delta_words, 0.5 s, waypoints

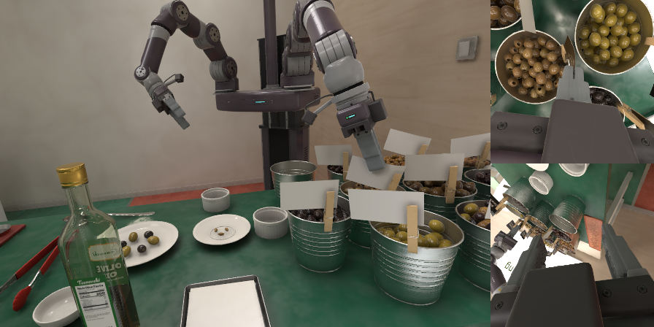R -222 106 919, 60 68 -42, -7 57 82, 72. L 243 168 501, 33 93 -15, -54 5 -84, 0. Camera 376, -2 29 96, 100 7 0

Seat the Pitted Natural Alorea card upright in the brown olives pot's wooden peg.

R right 0 L up 2 near 1 tipaway 0 close 1
